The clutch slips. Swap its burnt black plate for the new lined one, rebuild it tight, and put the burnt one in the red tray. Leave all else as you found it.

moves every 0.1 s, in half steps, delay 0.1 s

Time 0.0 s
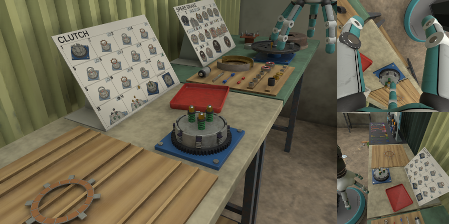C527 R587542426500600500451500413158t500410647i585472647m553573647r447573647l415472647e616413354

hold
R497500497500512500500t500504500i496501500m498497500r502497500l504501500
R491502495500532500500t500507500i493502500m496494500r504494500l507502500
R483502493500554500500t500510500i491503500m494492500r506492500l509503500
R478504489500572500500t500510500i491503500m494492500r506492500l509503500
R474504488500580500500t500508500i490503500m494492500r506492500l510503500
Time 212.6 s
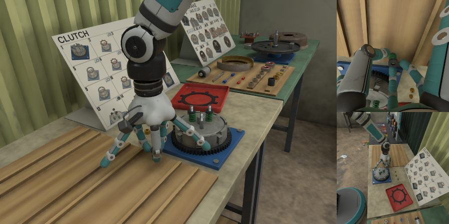C527 R487591379500600500482500598031t500477647i613463629m514519647r487519646l387464629e553453357

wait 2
Rt500502500m499499500r501499500
Rt500505500m497496500r503496500
Rt500505500
Rt500505500m497496500r503496500
Rt500505500m497496500r503496500
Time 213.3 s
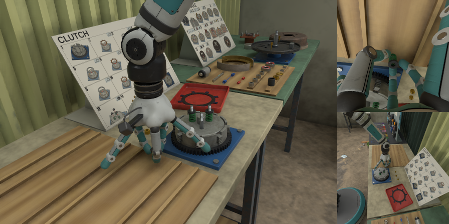C527 R487591379500600500482500598024t500481647i613463629m512516647r489516647l387464629e553453357

Rt500505500m497496500r503496500
Rt500505500m497495500r503496500
Rt500500499m496495499r500500499
Rt500503498m498498498r502497498
Rt500507497i499501501m497497497r504494497l502500502
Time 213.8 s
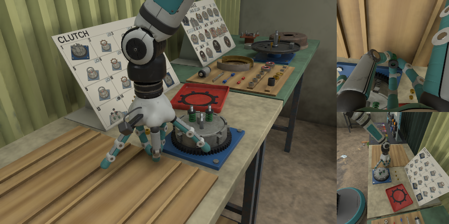C527 R487591379500600500482500598015t500485648i613463629m509512648r491514648l387464629e553453357

R502496501t500508496i495502504r504494497l504501504
R502482501i493502506m498497498l506502505
R504464501499498502500i494502505r503494497l506502505
R508438502499488502500t500506497i494502505l506502505
R513416506500476500500i494502505m499496498l506502505
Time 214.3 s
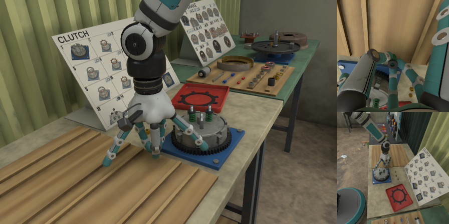C527 R487588379500600500481500598013t500486647i606465635m508512646r491513647l393465634e554451357

R526402512500450500500i494502504l506502504
R540402519500424500500t500507497i496501503m498496498r503493497l506502504
R556422528501412498500t500508496r503493496l507502504
R566450531501408498500t500509495i497501502m497495497r503492495l507502504
R572480533501406498500i499501501l507502504
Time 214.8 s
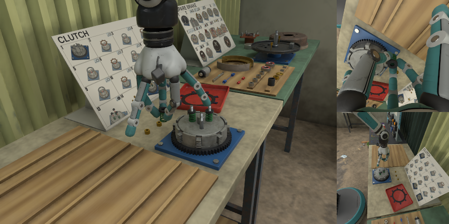C527 R495565383499600500435499576013t500486647i600467640m508511646r491513647l402468640e567435355

R573498533500404500500r503492496l506502503
R568510531500406500500l505502502
R556516528501410498500
R540516519501426498500
R524510512500448500500
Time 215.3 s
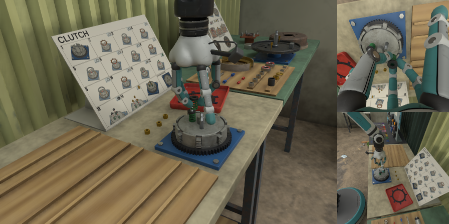C527 R513565391500600500400500500013t500486647i599468641m508511646r491513647l411471645e576429358

R513504504500470500500
R508500502
hold
R502498501502500501500
hold
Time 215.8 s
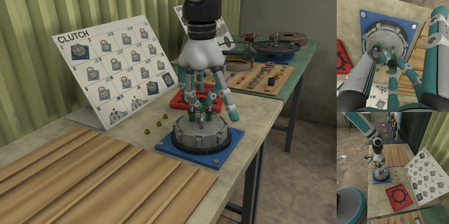C527 R516567392500600500403500474013t500486647i599468641m508511646r491513647l411471645e577429359

R502498501500500500500
R502502501
R503508499
R503516499
R502522501
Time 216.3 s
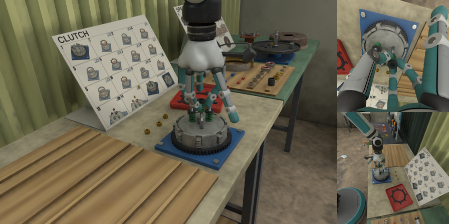C527 R516568392500600500403500474013t500486647i599468641m508511646r491513647l411471645e576430359

R502524501
R504524501
R502522501m498496498r504491496
R502520501
R503520499
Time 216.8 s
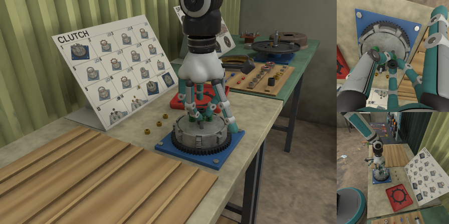C527 R516574392500600500403500474013t500486647i599468641m508511646r491513647l411471645e573433361

R502522501
R502518501
R504508501
hold
hold
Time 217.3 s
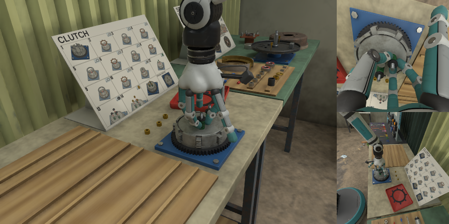C527 R516579392500600500403500474013t500486647i599468641m508511646r491513647l411471645e570436362

Rt499508496
R502500501t500504498m499498499r502496498
Rt500499500m500501500r500500501
Rr500501500
Rm501501500r499501500
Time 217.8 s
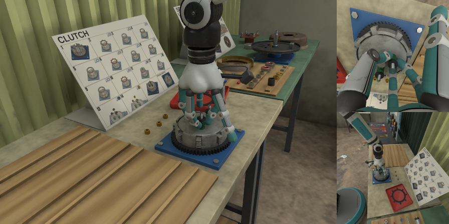C527 R516579392500600500403500474015t500485647i599468641m508512647r491514648l411471645e570436362

Rt500499500
Ri502499499m501501500r498501500l497499499
Rt500495500i503499498m503504500r496504499l494498497
Rt500492500i508497494m505506500r496505499l488496493
Rt500494500l487496492
Ri505498496l488496492
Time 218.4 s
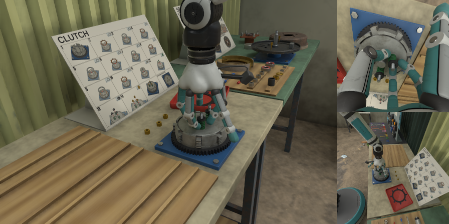C527 R516579392500600500403500474027t500478647i603467638m512517646r487518647l403469640e570436362

Ri504499496l491497494
Ri504499496l493498495
R503488499l494498495
R502472501l496498496
R501454503500498500500l497499497
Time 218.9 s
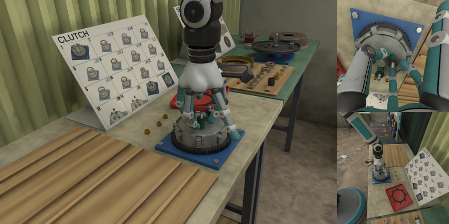C527 R516578392500600500403500474031t500477647i606466636m514519647r486519647l390464631e571435362

R500444506500494500500
R488450526500482500500
R470468556500466500500
R466492563500464500500
R474506549500470500500
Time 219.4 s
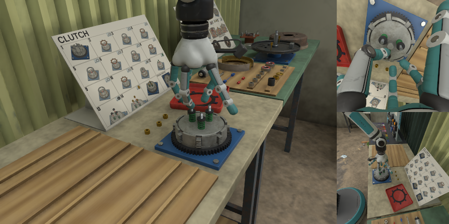C527 R511567400500600500409500458031t500477647i606466636m514519647r486519647l388464629e574432362

R488508526500480500500
R497504510
hold
hold
Ri509497492
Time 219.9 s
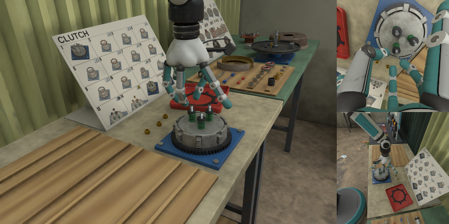C527 R509569405500600500415500447031t500477647i606466636m514519647r486519647l388464629e572436366

Rt500495501i507498493m502504501r498503501l501500501
Rt500478506i499500501m512518506r488517505l508502507
Rt500455505i485505511m526537505r474536505l518506513
Rt500444498i477507514m533546499r467546499l523508515
Rt500457494i479507511m527537494r473537494l519507511
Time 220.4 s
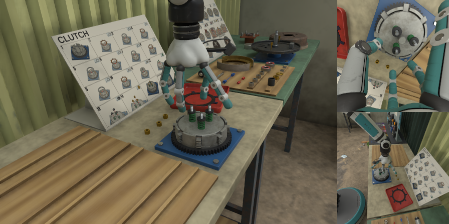C527 R509569405500600500415500448093t500444653i602467638m531543653r469543653l399467638e572436366

Rt500476494i488504506
hold
Rl502500501
hold
Rt500501500i499500500m500499500r500499500l501500500
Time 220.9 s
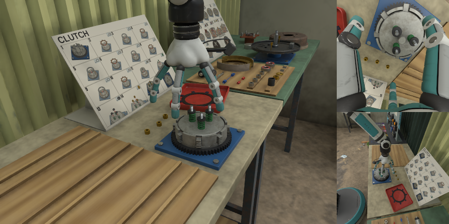C527 R509569405500600500415500448158t500410647i586472647m552572647r448572646l414472646e572436366

R501492504500496500500t500507500i496501500m498497500r502496500l504501500
R498482508499490502500t500511500i493502500m496494500r505494500l507502500
R493480515499484502500t500511500i491503500m494492500r506492500l509503500
R491488522500480500500t500509500i490503500m494492500r506492500l510503500
R488498526500480500500t500506500i490503500m494492500r506492500l510503500
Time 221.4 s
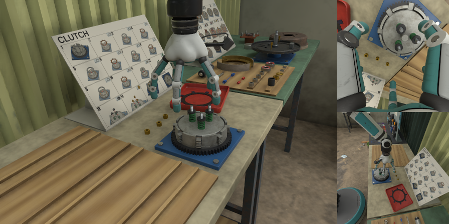C527 R507566407499600500420499440142t500422647i577475647m547564647r454564647l423475647e572436366

R488504526500482500500t500505500i490503500m494491500r506492500l510503500
R488506526500484500500t500505500i490503500m494491500r507491500l510504500
R488506526500486500500t500505500i490503500m493491500r507491500l511504500
R488508524500488500500t500506500i490503500m493491500r507491500l511504500
R488508524502488501500t500507500i490503500m493491500r507491500l511503500
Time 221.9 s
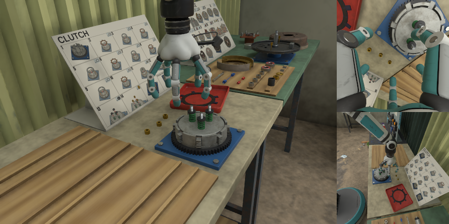C527 R504568414500600500430500429114t500431647i562480647m537551647r463551647l439480647e570440370

R488510524502488501500t500508500i490504500m493491500r507490500l511503500
R488510524499488502500t500509500i489504500m493490500r507490500l511503500
R489512522499488502500t500509500i489504500m493490500r507490500l511504500
R489512522500488500500t500509500i489504500m493490500r507490500l511504500
R491512522500488500500t500509500i489503500m493490500r507491500l511504500
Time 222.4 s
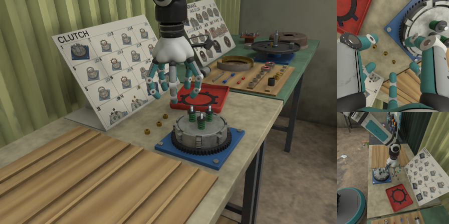C527 R500571420500600500438500421082t500444647i546485647m527537647r474537647l455485647e567445373

R488512524502488501500t500510500i489503500m493491500r507491500l511504500
R489514522502490501500t500510500i489503500m493491500r507491500l511504500
R492514520500490500500t500511500i489504500m493491500r507490500l512504500
R491514522499488502500t500511500i488504500m493490500r507490500l512504500
R489514522499488502500t500511499i488504499m497495499r503495499l511503499
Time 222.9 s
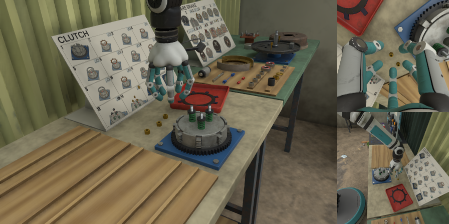C527 R497575426500600500447500415049t500460647i530490647m517524647r484523647l471491647e564452377

R489514522500486500500t500511499i493502499m497495499r503495499l506502499
R490516520502486501500t500511500i494502500m497496500l504501500
R490516520502486501500t500511500i497501500r502497500
R492516519500484500500t500501499i495502498m498497499r502497499l504501499
R493518517500484500500t500504498i491503496m495492496r505492497l509503496
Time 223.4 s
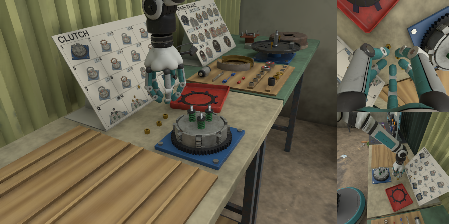C527 R493580432500600500458500409027t500477647i519494647m512517647r488517646l480494647e562459380

R493520515499486502500t500503500i501500500m500500499r500500501l501500500
R497514510499490502500t500502500i499500500m499499500r501500500l501500500
R501506504t500504499i496501498m497497498r503497498l504501498
R502500501502498501500t500500501i503499501m501502501r499502501l497499501
Rt500500501i501500500m501501500r499500500l499500500
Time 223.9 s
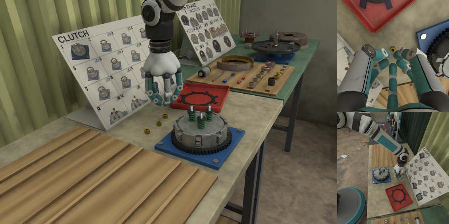C527 R492584434500600499467499406018t500480645i514495644m509512644r491513645l486495645e560465383

Rt500500501i505499502m503504502r497504502l495499502
R502508501r498502501
R502522501i502499501l498499501
R502538501
R502544501
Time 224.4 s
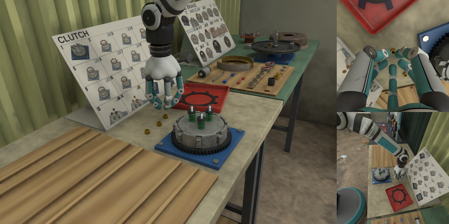C527 R492587435500600500467500406023t500480646i519494646m511516646r488516646l481494646e560466383

R504540499
R503526499
R502512501
hold
hold
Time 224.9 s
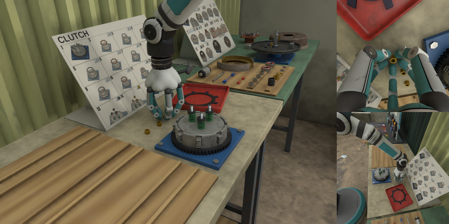C527 R492595435500600500467500406023t500480646i518494646m511516646r488516646l481494646e558472384

R503498499
Rt500504500i497501500m498497500r502497500l503501500
Rt500505500i496501500r503496500l504502500
Rt500505500m497496500r503496500l505502500
Rt500505500i495502500m497496500r503496500l505502500
Rt500505500i496502500m497496500r503496500l505501500
Rt500500499i495502500m500499500r502497500l505502500
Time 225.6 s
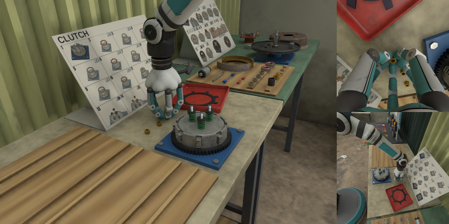C527 R492595435500600500467500406014t500486647i515495647m509513647r491512647l486496647e558472384

Rt500503499i497501498m498497498r503497498l504501498
Rt500507496i491503494m494492494r506492494l509503494
Rt500511494i486505490m491487491r509487490l514504490
Rt500509495i487504492m492488492r508489492l512504492
R503488499t500507496i489504494m494490494r507491494l509503494
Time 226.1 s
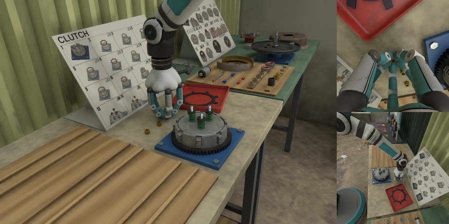C527 R492595435500600500467500406010t500488646i513495646m508512646r492510647l489496646e558472384

R503474499l509503495
R507452490500488500500
R516434476500472500500
R526424458500458500500
R538422438500448500500
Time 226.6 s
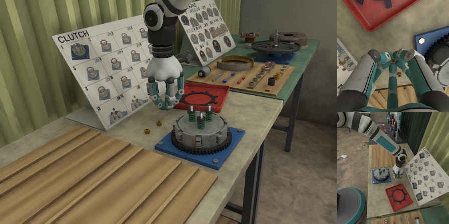C527 R494584431499600500480500402010t500488646i513495646m508512646r492510647l488496646e560463382

R546430424500444500500t500508496i488505493m493489493r508490493l511503494
R551440415501444498500t500509495i487506492m493487492r509489492l512504493
R551454415499442497500t500510495i485506491m492486491r509488491l514504492
R548468419498440499500
R539486437498446499500t500510494l513504492
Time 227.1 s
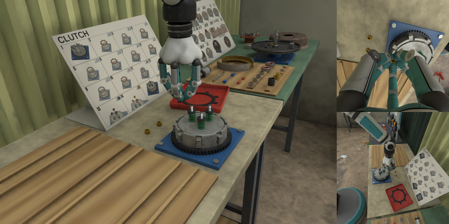C527 R506569410499600501532501405010t500488646i513495646m508511646r493510646l489497646e570440369

R525502460498458499500
R514508481499476497500
R506504494500490500500t500507496i490505493m495490494r507492494l509502495
R503500499500498500500
hold
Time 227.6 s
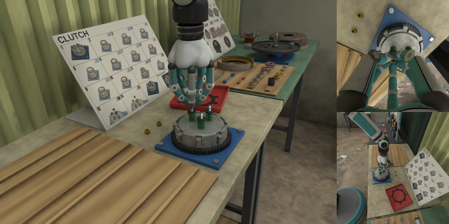C527 R510569402500600500556501417010t500488646i513495646m508511646r493510646l489496646e573434364

Ri489505494
R503502499
R503506499
R503508499
R500508500
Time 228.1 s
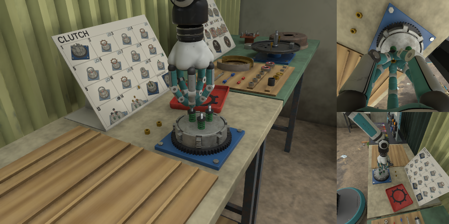C527 R510570402500600500555500417010t500488646i513495646m508511646r493510646l489496646e572435364

R502508501
R502508501
R502508501
R502508501
R503506499
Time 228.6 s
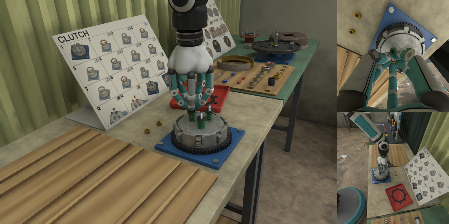C527 R510572402500600500555500417010t500488646i513495647m508511646r493510646l489496646e571436365

Ri487506492m494488493r507491493l510503494
R502498501t501509495i485507491m493487492r508489492l512504493
Ri485507490
hold
Rl512503493
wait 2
R503498499500516500500t501511494i484507489m492485490r509488491l513504491
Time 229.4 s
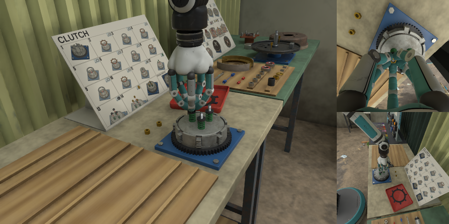C527 R510572402500600500555500417010t500488646i513495646m508511646r493510646l489496646e571436365

R503498499500534500500t501511494i483508489m491484490r510487491l514504491
R503500499500556500500t501511493m491484489r510487490
R503498499500576500500t501512493i482508488l515504491
R503498499499592502500t501512493m491484489
R503498499499602502500t501512493
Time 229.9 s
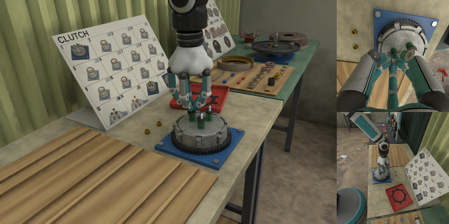C527 R510573402500600500511500401009t500488646i513495646m508511646r493510646l489496646e571436365

R503498499500606500500t501512493i482509488
R503500499498606499500
R503500499498606499500
R503498499500606500500
R503498499500606500500
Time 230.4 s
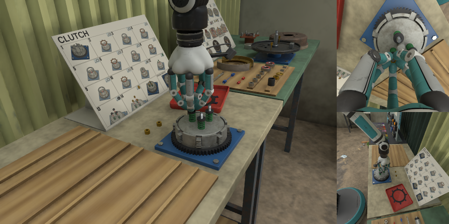C527 R510573403500600500424500435009t500488646i513495646m508511646r493510646l489496646e571437366

R503498499500606500500
R501500498500606500500
R501500498500606500500
R501498498499606502500
R501498498499606502500
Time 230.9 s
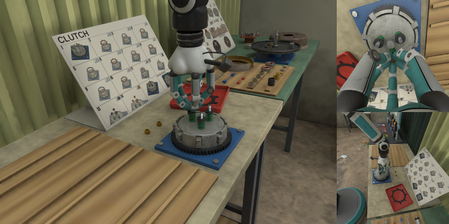C527 R510573403500600500403500526009t500488646i513495646m508511646r493510646l489496646e571437365

R501498498500606500500
R501500498500608500500
R501500498500608500500
R501498498500606500500t501512493m492483488
R500498500500606500500
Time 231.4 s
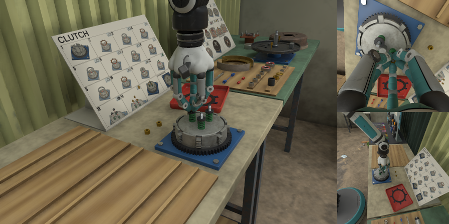C527 R511573402500600500468500595009t500488646i513495646m507511646r493510646l489496646e571437365

R500500500499606502500
R500498500499606502500
R500498500500606500500
R500500500500606500500
R500498500502606501500
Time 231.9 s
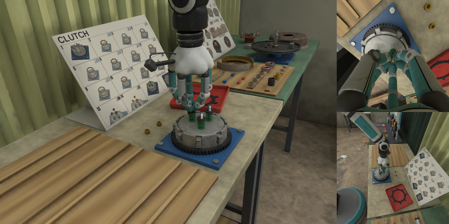C527 R510573402500600500561500579009t500488646i513495646m508511646r493510646l489497646e571437366

R500498500502606501500
R502500501500606500500
R502498501499606502500
R502498501499606502500
R502500501500580500500
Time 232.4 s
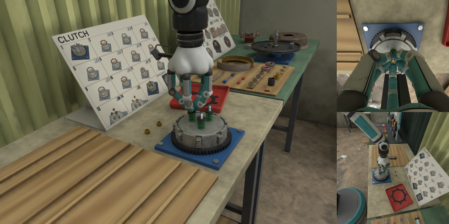C527 R510573402500600500600500494009t500488646i513495646m508511646r493510646l489497646e571437365

R502498501500538500500
hold
Rt501512493m493483489l515503491
Rt501511494i483509488m492484490r510488491l514502491
R502500501500498500500t500506497i491504495m496492496r505494496l507501496
R502500501500496500500t500500499i499500500m499500500r500499500l500501500
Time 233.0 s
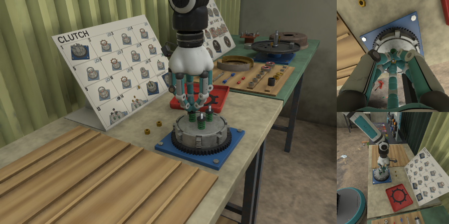C527 R510573402500600500595500468010t500488646i513495646m508511646r493510646l489496646e571437365

R502498501500492500500t500499500i501500500m500500499r500501500l499500500
R502500501500488500500m501500500
R502500501500476500500t500499499i501500499m501500499r500501499l499500499
R503500499500458500500t500498499i501500499m501501499r499501499
R502498501500434500500t500497500i503499500m502502499r498503499l497499500
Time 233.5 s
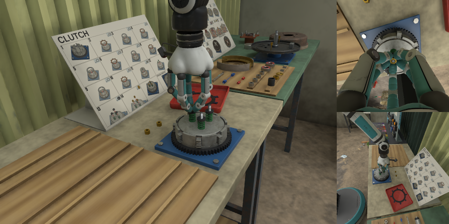C527 R510573402500600500598500482014t500486646i515495646m509513647r491512647l487496646e571437365

R502498501500412500500
R502498501500400500500i501499500r499501500
R503498499500396500500r499501500l498499500
R504498501500396500500t500499500
R504498501499396502500i501500501m500500501r500501501
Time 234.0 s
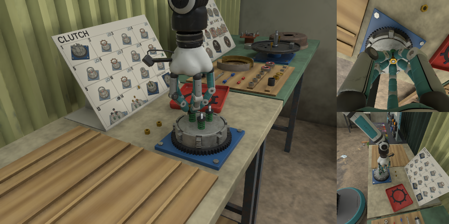C527 R510573402500600500578500562019t500483646i517494646m511515646r489514646l484495646e571437365

R502500501500396500500t500499501
R502500501500394500500
R502500501500394500500
R502498501500396500500
R503498499500396500500l499500501
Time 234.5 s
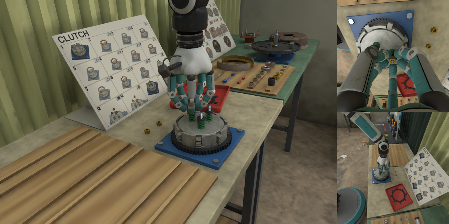C527 R510573402500600500493500600021t500482647i518494647m511515647r489515647l483495646e571437365

R503498499500394500500
R504498501500394500500
R502498501500396500500
R502500501500396500500
R502500501500396500500
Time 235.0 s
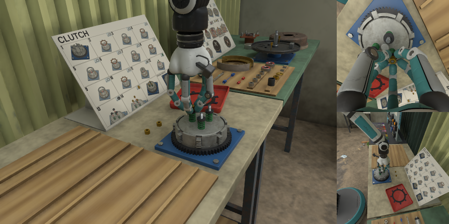C527 R510573402500600500414500551021t500482647i518494647m511515647r489515647l482494647e571437365

R502498501500396500500
R502498501500394500500
R502498501500394500500
R504498501500396500500
R502498501500396500500
